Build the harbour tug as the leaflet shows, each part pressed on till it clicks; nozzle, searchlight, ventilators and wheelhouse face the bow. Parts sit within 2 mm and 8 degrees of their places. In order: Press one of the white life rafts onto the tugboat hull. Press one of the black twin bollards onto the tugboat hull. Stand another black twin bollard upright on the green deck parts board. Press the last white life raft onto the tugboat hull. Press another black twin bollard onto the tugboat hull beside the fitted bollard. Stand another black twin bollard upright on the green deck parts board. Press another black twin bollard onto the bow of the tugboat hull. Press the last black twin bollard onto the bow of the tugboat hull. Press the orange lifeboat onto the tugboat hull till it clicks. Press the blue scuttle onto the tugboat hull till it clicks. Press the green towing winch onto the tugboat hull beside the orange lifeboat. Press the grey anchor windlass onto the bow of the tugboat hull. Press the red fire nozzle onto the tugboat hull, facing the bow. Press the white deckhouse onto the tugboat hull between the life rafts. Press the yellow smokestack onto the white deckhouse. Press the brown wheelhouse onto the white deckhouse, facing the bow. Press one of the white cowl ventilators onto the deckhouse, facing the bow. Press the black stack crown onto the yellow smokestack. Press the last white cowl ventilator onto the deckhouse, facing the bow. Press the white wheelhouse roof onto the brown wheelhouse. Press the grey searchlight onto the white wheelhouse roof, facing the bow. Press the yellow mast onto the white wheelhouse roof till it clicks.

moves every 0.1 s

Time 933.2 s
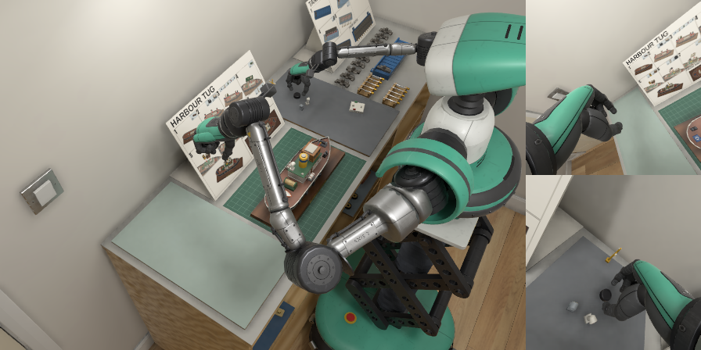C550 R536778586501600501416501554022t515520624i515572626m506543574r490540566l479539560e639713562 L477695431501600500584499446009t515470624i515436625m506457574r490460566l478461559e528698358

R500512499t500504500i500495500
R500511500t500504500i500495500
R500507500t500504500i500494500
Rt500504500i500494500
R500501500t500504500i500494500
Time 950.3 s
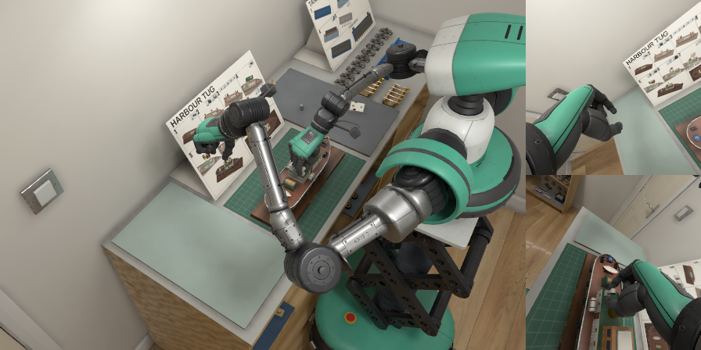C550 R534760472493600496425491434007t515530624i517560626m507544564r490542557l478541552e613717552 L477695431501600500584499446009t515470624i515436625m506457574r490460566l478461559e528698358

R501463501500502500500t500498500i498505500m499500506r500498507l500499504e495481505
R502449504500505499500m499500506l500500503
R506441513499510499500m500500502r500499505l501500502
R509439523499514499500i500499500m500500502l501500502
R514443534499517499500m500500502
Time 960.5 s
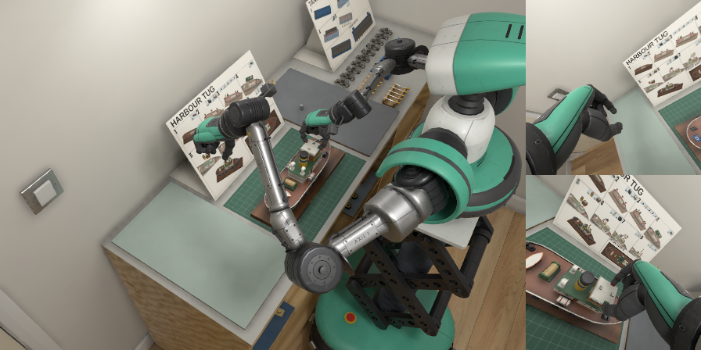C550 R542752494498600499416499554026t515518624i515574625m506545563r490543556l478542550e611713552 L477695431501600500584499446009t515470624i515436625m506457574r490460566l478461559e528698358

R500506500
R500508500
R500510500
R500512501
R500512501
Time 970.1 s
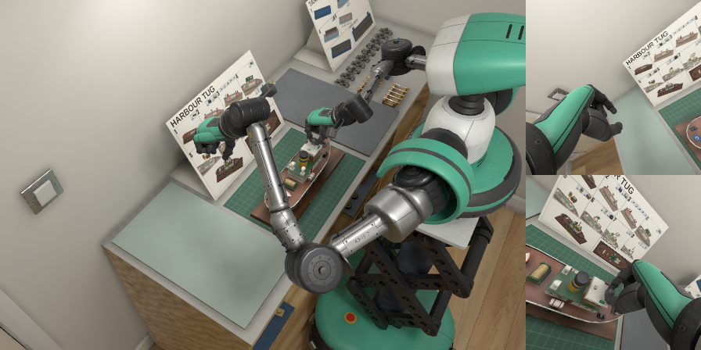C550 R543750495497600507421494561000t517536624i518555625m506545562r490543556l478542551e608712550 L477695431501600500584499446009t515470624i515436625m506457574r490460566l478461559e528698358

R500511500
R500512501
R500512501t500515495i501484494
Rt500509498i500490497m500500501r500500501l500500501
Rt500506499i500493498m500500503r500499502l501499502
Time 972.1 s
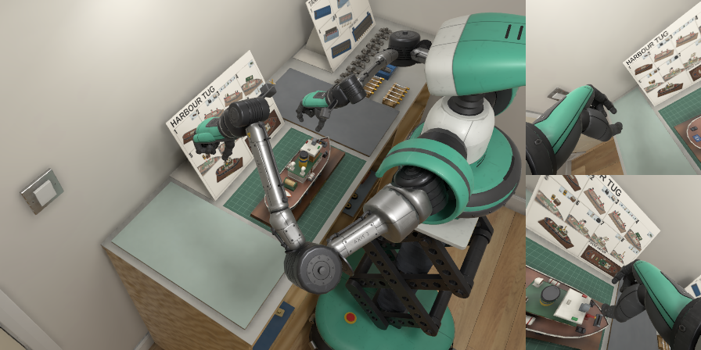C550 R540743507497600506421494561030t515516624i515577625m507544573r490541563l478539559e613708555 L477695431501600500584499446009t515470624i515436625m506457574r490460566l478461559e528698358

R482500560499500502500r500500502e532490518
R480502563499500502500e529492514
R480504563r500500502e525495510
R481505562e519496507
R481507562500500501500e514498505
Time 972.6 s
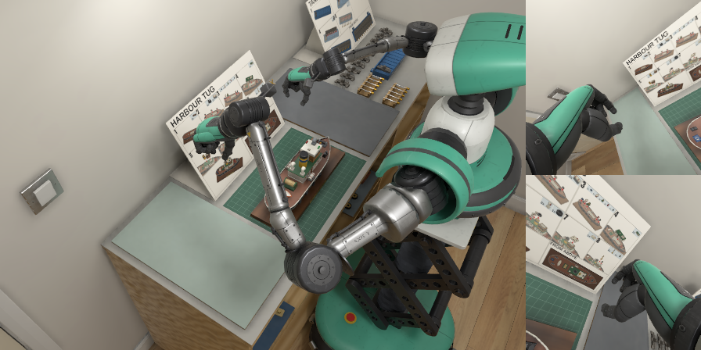C550 R529745541496600505421494561029t515516624i515578625m507544574r490541566l478539560e627704562 L477695431501600500584499446009t515470624i515436625m506457574r490460566l478461559e528698358

R481509562e509499503
R481510562500500502500e504500501
R481512561501500502500e499501499
R481514561e493502497
R481517559e487503495
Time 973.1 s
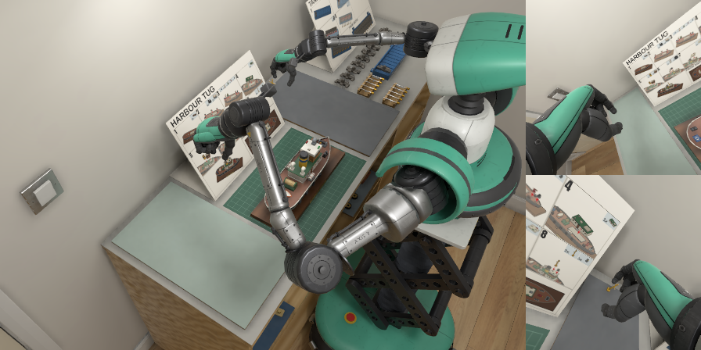C550 R519751573495600505421493560029t515516624i515578625m507544574r490541566l478539560e627704562 L477695431501600500584499446009t515470624i515436625m506457574r490460566l478461559e528698358

R482520557e483506493
R484523549501500501500e481506492
R487524539
R491522525
R495519512
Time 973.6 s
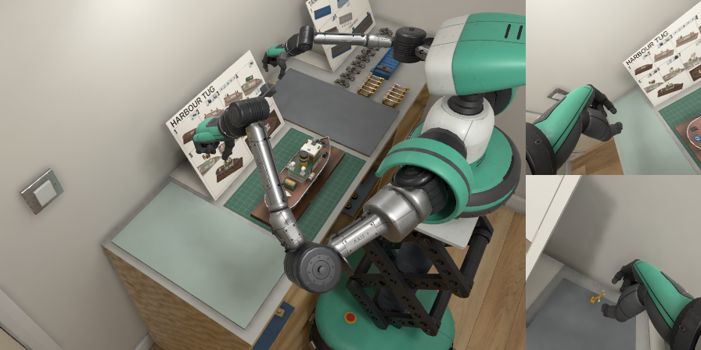C550 R513762593495600505420493560029t515516624i515578625m507544574r490541566l478539560e618707558 L477695432501600500584499446009t515470624i515436625m506457574r490460566l478461559e528698358

R498512503501500501500
hold
R500500500
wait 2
Rt499497501i499504501
Rt499488501i499513501
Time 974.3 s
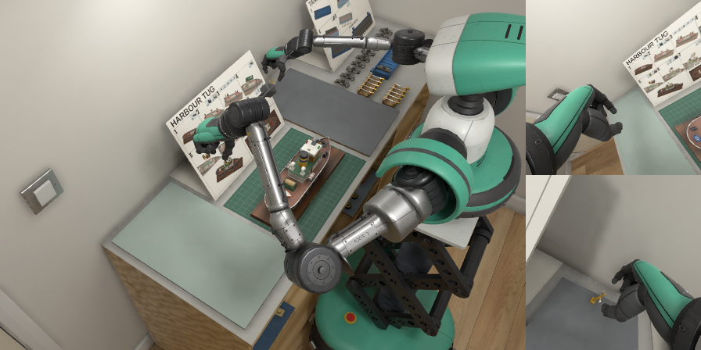C550 R513765594494600506421492560031t515515624i515579626m507544574r490541566l478539560e617708557 L477695431501600500584499446009t515470624i515436625m506457574r490460566l478461559e528698358

Rt500479500i500522499
Rt500477498i500522497
Rt501483497i501515497
Rt500491498
hold
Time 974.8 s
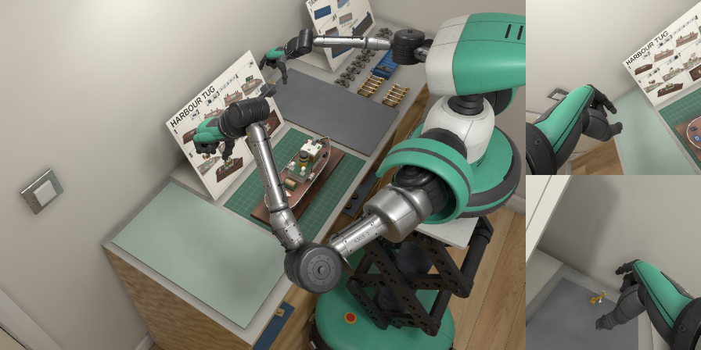C550 R513765594494600506421492560070t515489623i515605624m507544574r490541566l478539560e617708557 L477695431501600500584499446009t515470624i515436625m506457574r490460566l478461559e528698358

hold
R500501500t500504501i500496501
R499504500t500513502i500487502
R499508499t500516500i499482496
R499511499t500514496i500485493
R499514499t500512489i500488486
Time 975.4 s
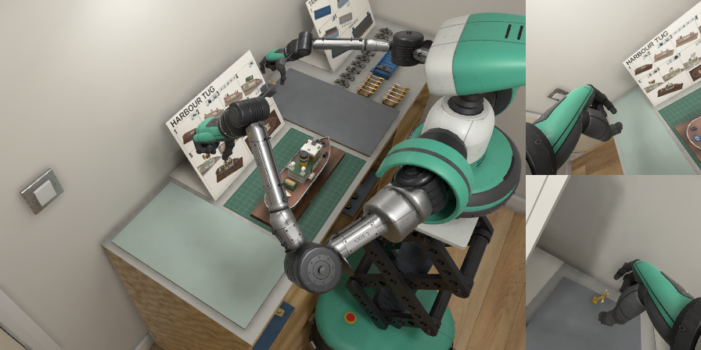C550 R512768593494600506421492560046t515504623i515586621m507544574r490541566l478539560e616709556 L477695431501600500584499446009t515470624i515436625m506457574r490460566l478461559e528698358

R500516500t501512484i501489487
R500518500t501510487i501490491
R500518500t501505492i501497496
R500518500t500503497i500498499
R500516500t500503499
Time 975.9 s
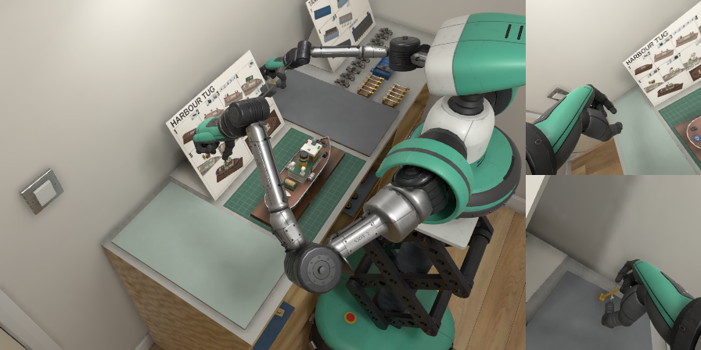C550 R512777593495600506420492560027t516517607i516575608m507544574r490541566l478539560e614713554 L477695431501600500584499446009t515470624i515436625m506457574r490460566l478461559e528698358

R500515500t500504499i501496499r500500499l501500499
R500513499t500502500i500499500r500499500l501500500
R501509500
R500505500
R500503501i500501500
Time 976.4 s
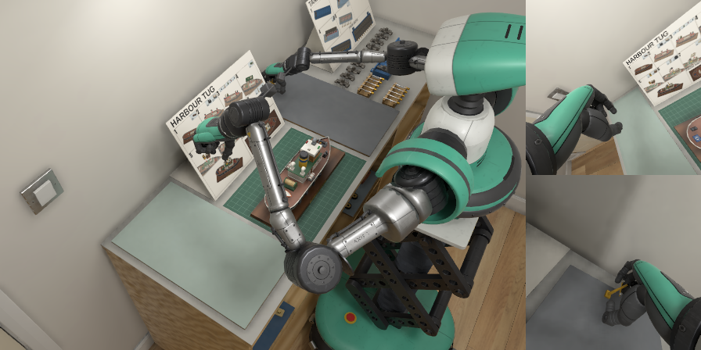C550 R512782593494600506420492560023t516520606i516573608m507544574r490540566l479539560e613715552 L477695431501600500584499446009t515470624i515436625m506457574r490460566l478461559e528698358

hold
hold
hold
R501502499t501504500i501495500
R501505499500500501500t501505500
R501505499i501495500
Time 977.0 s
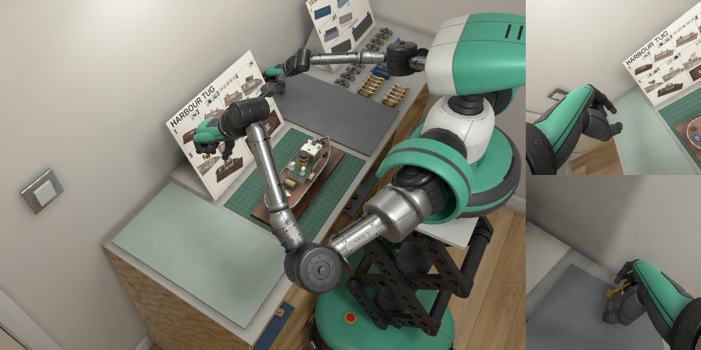C550 R512784593494600506421492560019t517523606i517570608m507544574r490540566l479539560e613716552 L477695431501600500584499446009t515470624i515436625m506457574r490460566l478461559e528698358

R500503500t500503500i500495500
Rt500502500i500495500
Ri500495500
Rt501502500i501495500
Rt501503500i501495500
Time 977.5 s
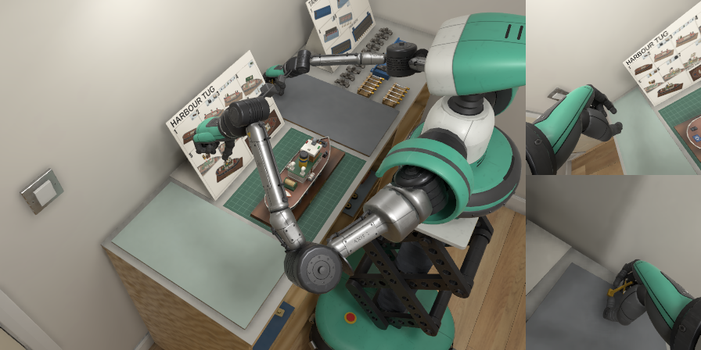C550 R512785593494600506421491560012t517527607i518563608m507544574r490540566l479539560e613716552 L477695431501600500584499446009t515470624i515436625m506457574r490460566l478461559e528698358

Rt500504500i500495500
Rt500504500i500495500
Rt500504500i500495500
Rt500504500i501495500
Rt500504500i501495500
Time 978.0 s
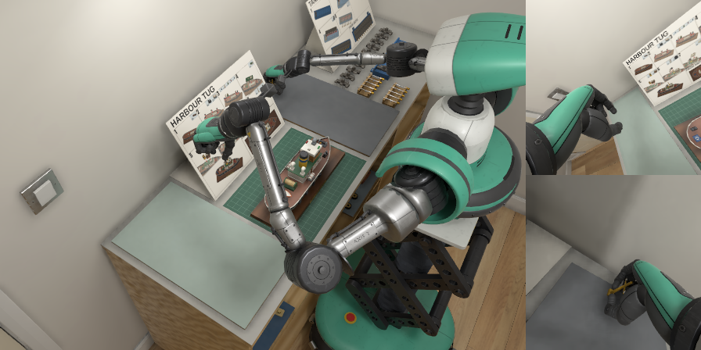C550 R512785593494600506421491560002t517532607i519556608m507544574r490540566l479539560e613716552 L477695431501600500584499446009t515470624i515436625m506457574r490460566l478461559e528698358

Rt500504500i501495500
Rt500504500
Rt500500499i500499499
Rt500502497i500497497m500500499r500501499l500500499
Rt501505496i501495496m500500497r500500497l500500497
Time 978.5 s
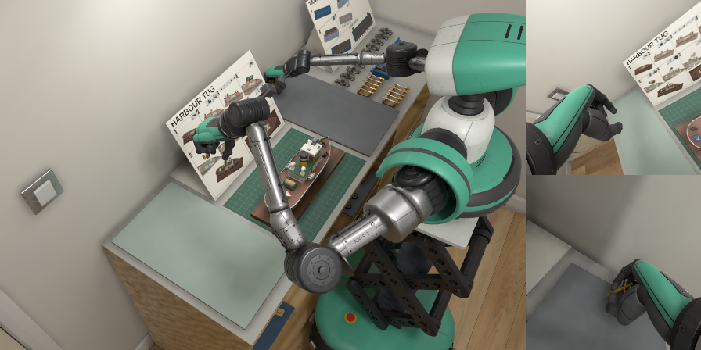C550 R512785593494600506421491560000t517535606i519552608m507544574r490540566l479539559e613716552 L477695431501600500584499446009t515470624i515436625m506457574r490460566l478461559e528698358

Rt501506497i501494497
Rt501507497i501493497m500500497r500500497l501500497
Rt501505498i501495498m500500497r500500497l501501497
Rt501503499i501497499m500500497
R501498499m500500497r500500497l500500498
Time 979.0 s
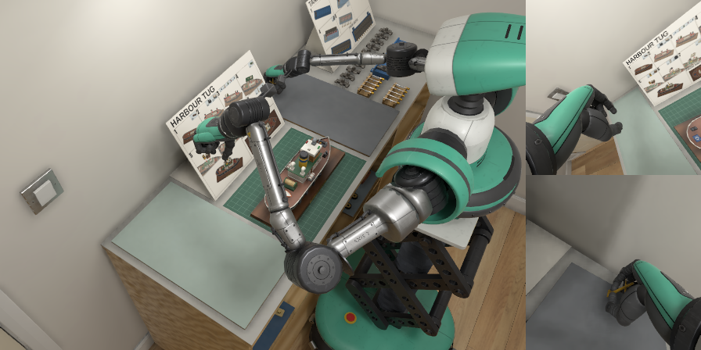C550 R512785593494600506421491560000t518535606i520552608m507544569r491540561l479540555e613716552 L477695431501600500584499446009t515470624i515436625m506457574r490460566l478461559e528698358

R501490498t500503499m500500497r499501498l500501498
R502479495e508490509
R504465485e516485514
R508458471i500497498r500501499
R512457455t501504498i500496497m500501499l500500499
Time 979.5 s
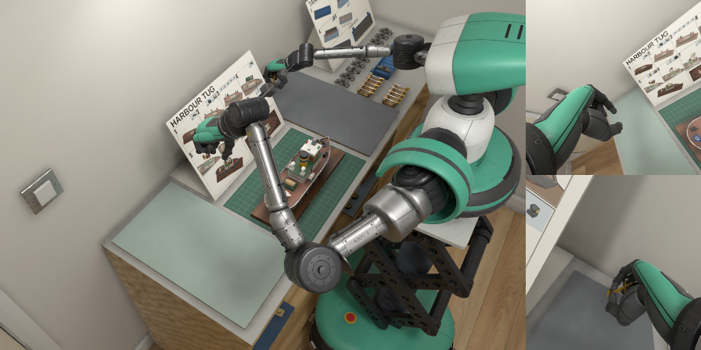C550 R513775589493600506421491560000t517535606i520552608m507544566r490541559l479541553e620711557 L477695432501600500584499446009t515470624i515436625m506457574r490460566l478461559e528698358

R514461444t501505498i500495497m500501498r500501498l500501499
R515468437t501506497m500501498l500501499
R516474435499500499500i501494496m500500498r500501498l500501499e509494505
R517478433t501507497e503495503
R517481432t501508497i502493496r500501499e497498500
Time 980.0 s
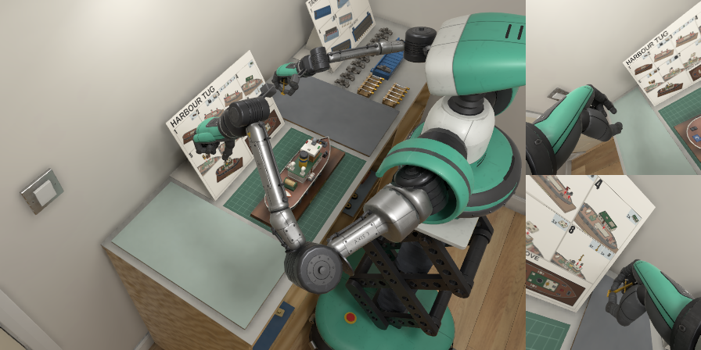C550 R521756556492600506421490561000t517535606i519552608m507545563r490542557l478542551e627708561 L477695431501600500584499446009t515470624i515436625m506457574r490460566l478461559e528698358

R517485431e491502497
R516487430e485503494
R517489430e480505491
R517491429e474506488
R517494429e469508484
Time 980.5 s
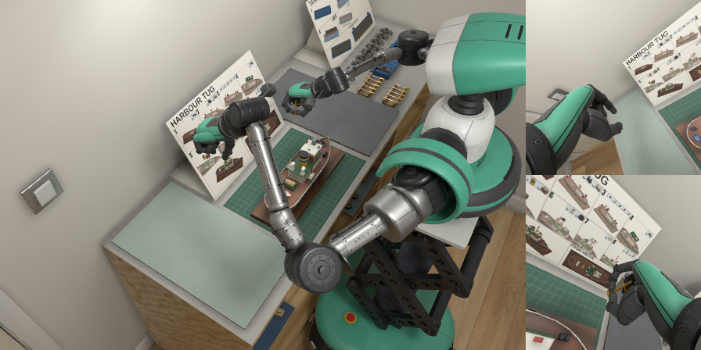C550 R529750525492600506421490561000t517536606i524550608m507545563r490543556l478542551e620710558 L477695431501600500584499446009t515470624i515436625m506457574r490460566l478461559e528698358

R517497431e466510479
R515499437t503507496i497493495e467510477
R513503446
R510506462
R507508476i501493495
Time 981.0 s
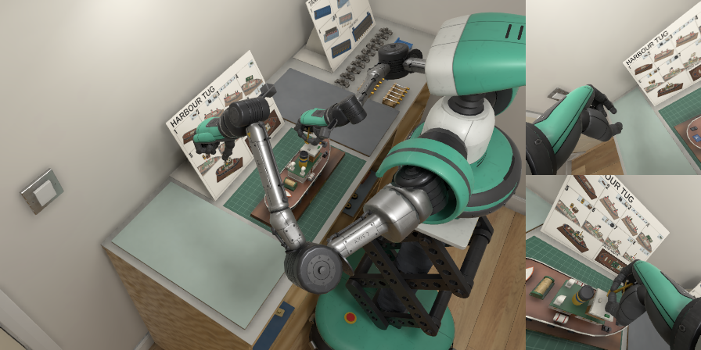C550 R537750492493600506421491561000t519535607i519551608m507545563r490543556l478542551e605715547 L477695431501600500584499446009t515470624i515436625m506457574r490460566l478461559e528698358

R503505489t501507497i502494496
Rt500505498i500496497
Rt500504499m500500501
Rt500504498m500500502r500500501l500499501
Ri500496498
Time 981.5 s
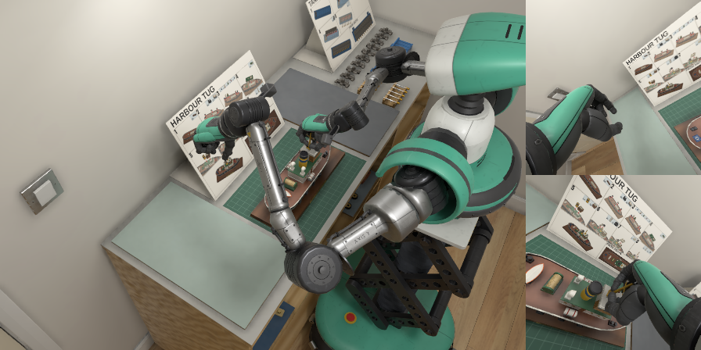C550 R538751490493600505421491561000t519535607i519552608m507545564r490543557l478542551e604716545 L477695431501600500584499446009t515470624i515436625m506457574r490460566l478461559e528698358

R501501500502501499500
R502502500504502498500
R501504500
R500504500502501499500
R500505500
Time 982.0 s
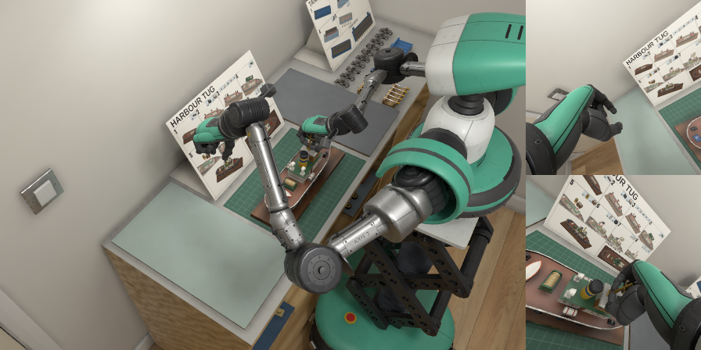C550 R539752490495599509422490562000t519535606i519552608m507545565r490543557l478541552e602716544 L477695431501600500584499446009t515470624i515436625m506457574r490460566l478461559e528698358

R500506500t500505498i501495497
R500508500t500506498m500500499
R500510501i501494497r500500499l501501499
R500512501t500507498i501493497
R500514501t500508497i501492496m500500499
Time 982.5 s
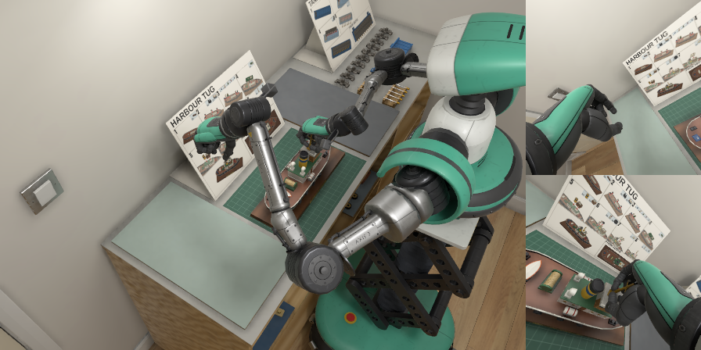C550 R539753490494599510422489562000t518535605i519552607m507545564r490543557l479542551e603717544 L477695431501600500584499446009t515470624i515436625m506457574r490460566l478461559e528698358

R500514501
R500514501r499501499
hold
hold
R500510501
R500507501
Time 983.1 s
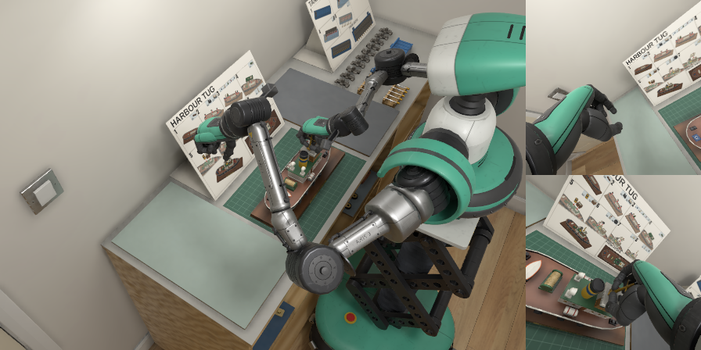C550 R539753490493599509422489562000t518535605i519553606m507545563r490543556l478542551e603717544 L477695431501600500584499446009t515470624i515436625m506457574r490460566l478461559e528698358

R499504501
R500501501
R500499501500500499500
R500497500
R500496500e498495501
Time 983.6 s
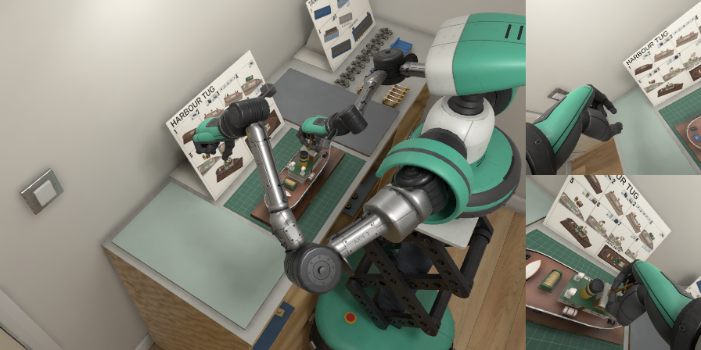C550 R539752490495599509422491562000t518535606i519552608m507545563r490543556l478542551e602717544 L477695431501600500584499446009t515470624i515436625m506457574r490460566l478461559e528698358

R500496500t500506498i501494497
Rt500504499i501496498
Rt500504498m500500501r500499501l500499501
Rm500500502r500499502
Rl500499502
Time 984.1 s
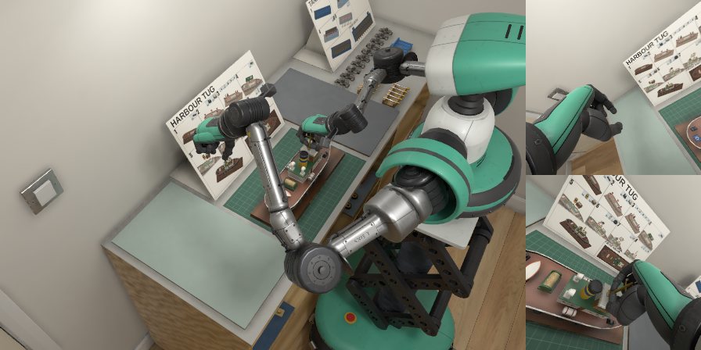C550 R539752490495599510422490562000t517535606i519552609m507545564r490543557l478541552e602715544 L477695431501600500584499446009t515470624i515436625m506457574r490460566l478461559e528698358

hold
R500500500499499501500
R500500499498498501500
R500500499498498501500
R500500500497498501500
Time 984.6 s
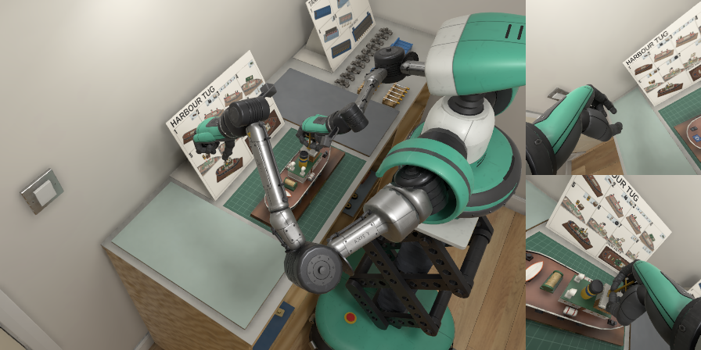C550 R538752489494600508421491561000t517536606i520552609m507545565r490542558l478541553e603716545 L477695431501600500584499446009t515470624i515436625m506457574r490460566l478461559e528698358

R500500500
R500500499498499501500
hold
hold
hold
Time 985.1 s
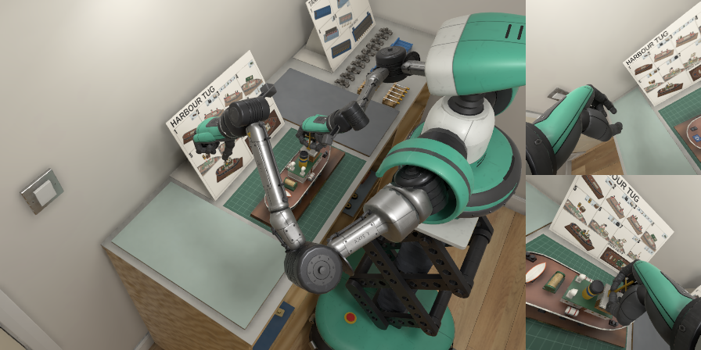C550 R538752489493600505420491560000t517536606i520552609m507545565r490542558l478541553e604716546 L477695431501600500584499446009t515470624i515436625m506457574r490460566l478461559e528698358

R501501500502503502500
R501501500503505504500t501503499i500495497m500500501l501500500
R500501500503505504500
R500501500502504503500
R500502500
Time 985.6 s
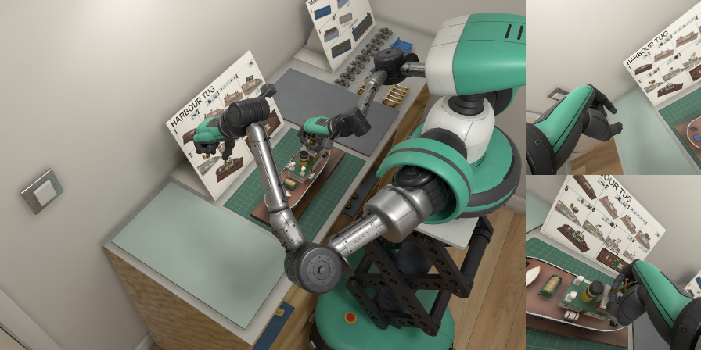C550 R538752489488599509425485564000t517535606i519552609m507545566r490542558l478541553e603717544 L477695431501600500584499446009t515470624i515436625m506457574r490460566l478461559e528698358

R500503500501501501500
R500504500
hold
R500502500t501504499
Ri501495497
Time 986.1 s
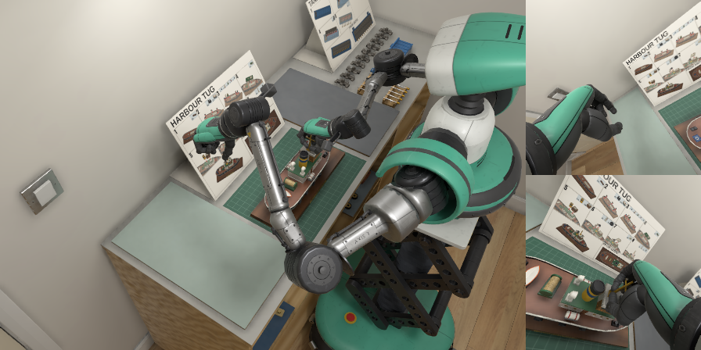C550 R538753489487599510425484565000t517535606i519552608m507545566r490542558l478541553e603717544 L477695431501600500584499446009t515470624i515436625m506457574r490460566l478461559e528698358

Ri501495496m500500499
Rt502506498i502494496m500500498r500500499l500500499
Rt502507497i502493495r500501498
R500502500i501492495m500500498l500501498
Rt501508497
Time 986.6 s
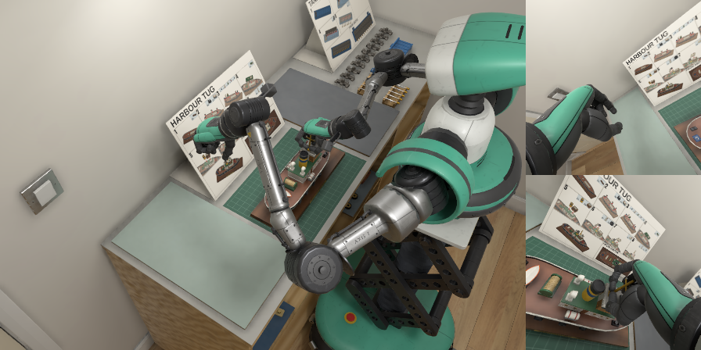C550 R538753489487599510425484565000t518536606i524549607m507545563r490543557l478541551e603718544 L477695431501600500584499446009t515470624i515436625m506457574r490460566l478461559e528698358

R500503500t502507497i498493495
R499504501t501507497i497496497
R499505502i498496497
R500507503i501494497
R501509504t502507498
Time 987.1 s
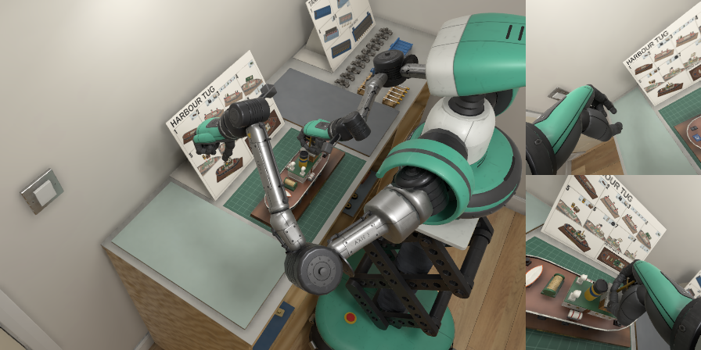C550 R538754488487599510425484564000t516537604i520549606m507545562r490543556l478542551e603718543 L477695431501600501584499446009t515470624i515436625m506457574r490460566l478461559e528698358

R501510504
R500511504
hold
hold
R500508503
R500505503
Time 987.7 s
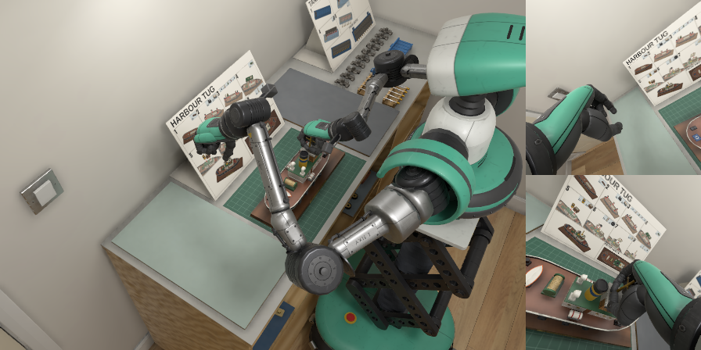C550 R538754488487599510425484565000t516537604i520549606m507545562r490543556l478542551e603718543 L477695431501600500584499446009t515470624i515436625m506457574r490460566l478461559e528698358

R500503502500500500500
R500501501
R500499500
R500499500
hold
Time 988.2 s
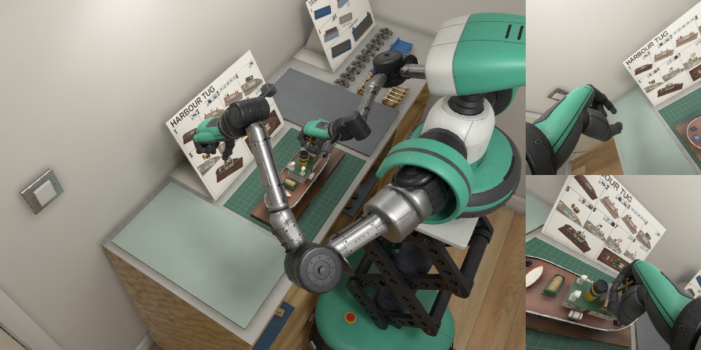C550 R538754488487599509425484565000t516538605i520549607m507545563r490543556l478542551e602718543 L477695431501600500584499446009t515470624i515436625m506457574r490460566l478461559e528698358

Rt502507498i501494496
Rt502507497
R500500501
Ri500494496
Rt501504498i499498497m500500502r500499501l500499501
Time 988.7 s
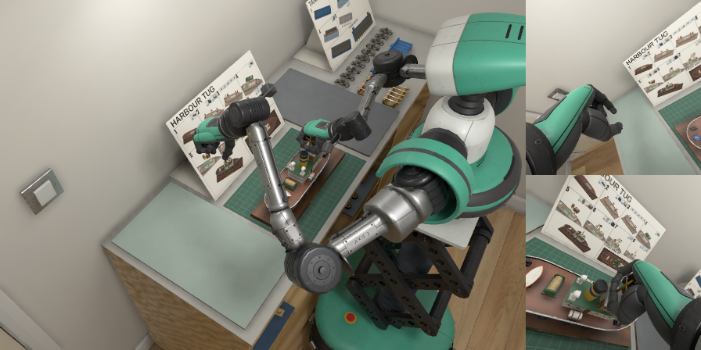C550 R538754488487599510425484565000t517538605i521548607m507545563r490543556l478542551e602718543 L477695431501600500584499446009t515470624i515436625m506457574r490460566l478461559e528698358

Rt501498500i498506500m500499504r500498506l501499503
Rt501493502i498513501m499499509r500499506l501497506
Rt501492503i498514502m500499506r500499504l501498507
Rt500491503i498512501m500500505r500500502
Rt500494501i499504500m500500505r500500502
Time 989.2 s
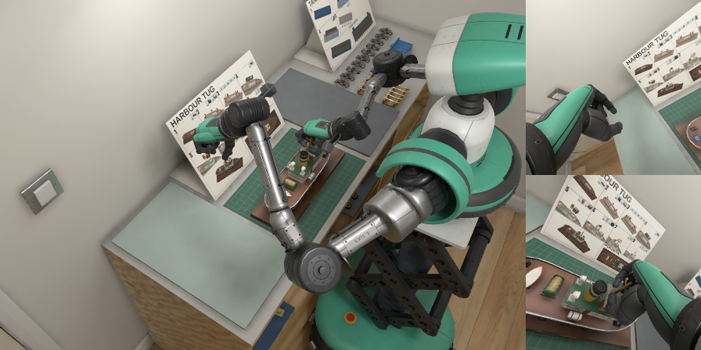C550 R538753488487599510426484565005t518533606i518563608m507543571r490541562l479539558e602718543 L477695432501600500584499446009t515470624i515436625m506457574r490460566l478461559e528698358

Rt500494501m499501505r500500502
Rt500497500m499501506r500500502l500500501
Rt500501500i500499500m500500501
Rt500503499
Rr500499501
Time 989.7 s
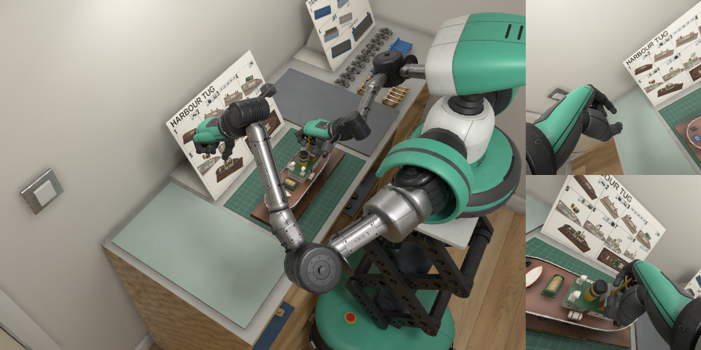C550 R538754488487599510425484565009t518529607i518564608m506543576r490541565l478539560e602718543 L477695431501600500584499446009t515470624i515436625m506457574r490460566l478461559e528698358

R500499500500499500500i500499500m500500499
R501499501500497499500
R501498502499494497500m500501499e505493508
R501498504498492496500
R501498505498491496500
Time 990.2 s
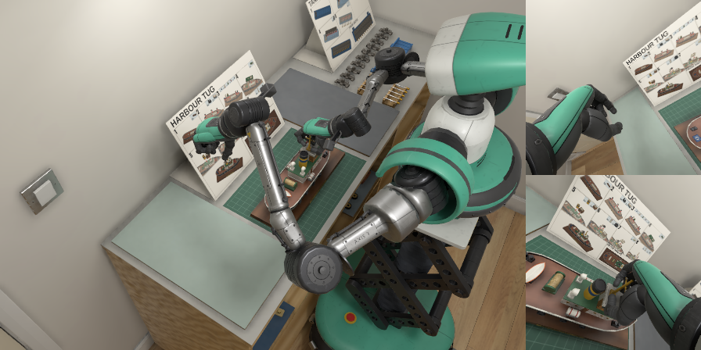C550 R538753489489599508420487559007t518531606i518563608m506544574r490540566l478539560e604716545 L477695431501600500584499446009t515470624i515436625m506457574r490460566l478461559e528698358

R502499503498493496500
R501499501499496498500
hold
hold
hold
hold
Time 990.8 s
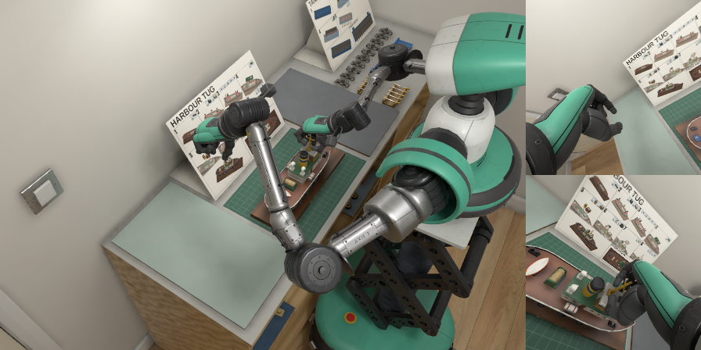C550 R539753490492600505416490554007t518531606i518563608m506544574r490540566l478539560e606715547 L477695431501600500584499446009t515470624i515436625m506457574r490460566l478461559e528698358

R501500500499500499500t500504501i501495500
hold
R500500500t500504500i501495500
Ri500495500
Rt500502500i500495500
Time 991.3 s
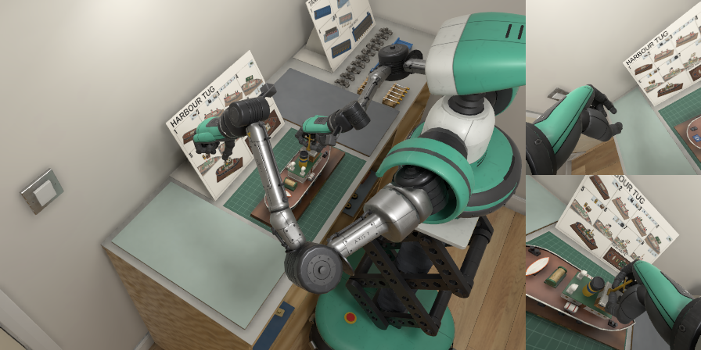C550 R539753490493600505416492554000t518536606i519556608m506544574r490540566l478539560e606715547 L477695431501600500584499446009t515470624i515436625m506457574r490460566l478461559e528698358

Ri501495500
Rt500502500i501495499
Rt500500498i500498498
Rt500503497i500497497m500499498r500500498l501501498
Rt501506496i501495496m500500497r500500497
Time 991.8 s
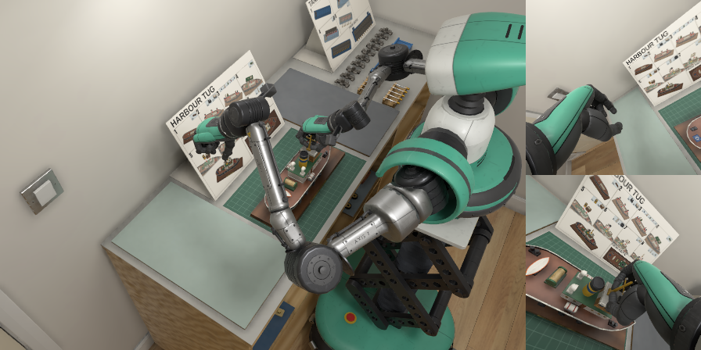C550 R539753490493600505416492554000t517536606i519554607m506544574r490540565l479539559e606715547 L477695431501600500584499446009t515470624i515436625m506457574r490460566l478461559e528698358

Rm500500497l501500497
Ri501494497m500500497r500500497l501500497
Rt501506498m500500497r500500497
Rm500500497l500500498
Rt501506497m500500497r500500497l500500498
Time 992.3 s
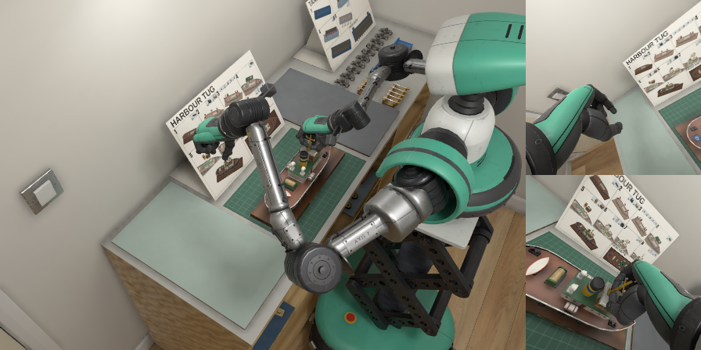C550 R539753490493600505416492554000t518537606i519553607m506544568r490540561l479539555e606715547 L477695431501600500584499446009t515470624i515436625m506457574r490460566l478461559e528698358

hold
R500501500i501494497m500500497r500501497l500501498
R500502500
R500504500m500500497l500501498
R501505500
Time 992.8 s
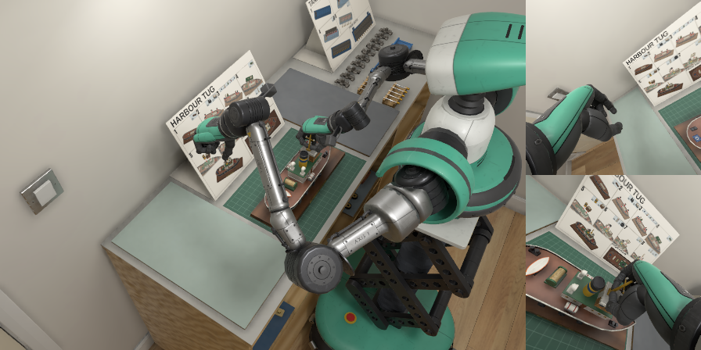C550 R539754490493600505416491554000t518537605i519553607m507544564r490541557l478541552e607716547 L477695431501600500584499446009t515470624i515436625m506457574r490460566l478461559e528698358

R501507500m500501498r500501499
R500510500
R500512500t501506498l500501499
R500512500r499501499
hold
